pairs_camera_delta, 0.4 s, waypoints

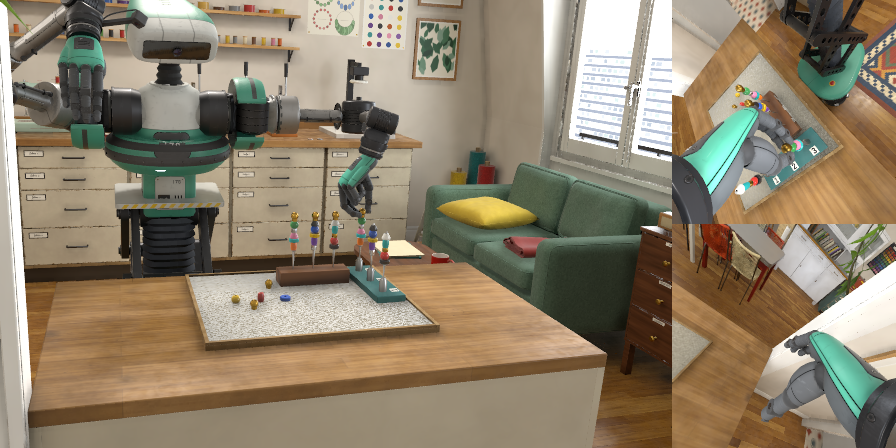R -442 -206 1265, -5 97 25, 30 25 -92, 96, tips 15 -12 123, 21 106 124, 4 106 125, -13 107 122, -28 104 102. L 63 -34 1678, 29 91 30, 94 -34 11, 9, tips 15 -34 125, 23 -58 126, 5 -59 125, -10 -43 56, -22 -42 51. Base. Camera 563, 5 -97 -25

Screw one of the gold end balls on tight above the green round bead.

R: position x=-1 y=+1 z=+0 rotation rx=+0.2 ry=+0.0 rz=+0.0 | L: position x=+0 y=+0 z=+0 rotation rx=-2.2 ry=+51.1 rz=+13.1 grip=-9 thumb thumb_x=+1 thumb_y=-12 thumb_z=-4 index index_x=-1 index_y=+6 index_z=-2 middle middle_x=+0 middle_y=+5 middle_z=-2 ring ring_x=+0 ring_y=+0 ring_z=+0 little little_x=+1 little_y=+1 little_z=+1 | base forward=+0 left=+0 turn_left=+0.0
